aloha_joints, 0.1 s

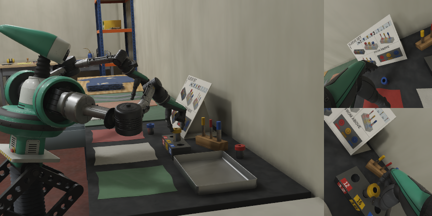R joints 76 68 -57 117 52 -82 50, 553 -288 110, 1 -10 -100, 99 -12 2, 22, tips 15 20 124, 15 70 125, 6 45 63, -10 43 56, -22 42 51. L joints 120 26 -90 96 72 -84 71, 572 9 215, 0 0 -100, -100 0 0, 96, tips 15 12 123, 21 -106 124, 4 -106 125, -13 -107 122, -28 -104 102. Torso joints 171. Base. Camera -471 -1638 526, 56 80 -19, 81 -58 -5
[2.103, 0.454, -1.566, 1.676, 1.257, -1.464, 1.239, 1.00, 0.015, 0.012, 0.123, 0.021, -0.106, 0.124, 0.004, -0.106, 0.125, -0.013, -0.107, 0.122, -0.028, -0.104, 0.102, 1.334, 1.181, -0.993, 2.043, 0.908, -1.426, 0.875, 0.23, 0.015, 0.020, 0.124, 0.015, 0.070, 0.125, 0.006, 0.045, 0.063, -0.010, 0.043, 0.056, -0.022, 0.042, 0.051, 0.171, 0.000, 0.000, 0.000]

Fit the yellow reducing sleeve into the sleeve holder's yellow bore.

[2.101, 0.454, -1.568, 1.676, 1.256, -1.462, 1.240, 1.00, 0.015, 0.012, 0.123, 0.021, -0.106, 0.124, 0.004, -0.106, 0.125, -0.013, -0.107, 0.122, -0.028, -0.104, 0.102, 1.347, 1.189, -1.029, 2.044, 0.903, -1.404, 0.889, 0.08, 0.017, 0.042, 0.119, 0.018, 0.049, 0.119, 0.006, 0.045, 0.063, -0.010, 0.043, 0.056, -0.022, 0.042, 0.051, 0.172, 0.000, 0.000, 0.000]
